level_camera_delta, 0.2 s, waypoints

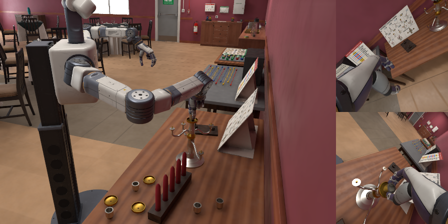R 128 506 1131, 0 100 -1, -3 1 100, 22, tips 14 28 124, 24 65 125, 6 65 124, -10 40 62, -21 39 55. L -133 396 1698, 0 100 0, -97 0 24, 55, tips 15 -12 125, 24 -82 125, 6 -82 126, -10 -40 66, -21 -39 59. Base. Camera 769, 1 40 92, 100 -2 0

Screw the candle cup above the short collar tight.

R499499500501551500485t505521493i498488496m499492496r500500497l500500499 L500500500500500500501t500500500r500500500l500500499 B500500500
